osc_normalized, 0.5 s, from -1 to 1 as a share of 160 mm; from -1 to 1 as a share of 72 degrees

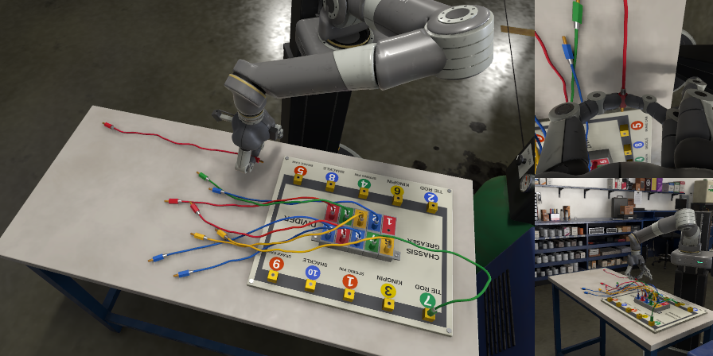R 268 -301 63, -5 1 -100, -80 60 5, 5, tips 0 -16 158, 30 107 171, 0 12 161, -30 102 173. Base. Camera 910 -408 919, -55 12 -83, 22 97 0

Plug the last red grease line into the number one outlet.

[0.245, 0.155, 0.509, -0.182, 0.135, 0.156, 1.00, 0.000, 0.013, -0.006, 0.000, 0.000, 0.000, 0.000, -0.020, -0.013, 0.000, -0.006, -0.001, 0.000, 0.000, 0.000]
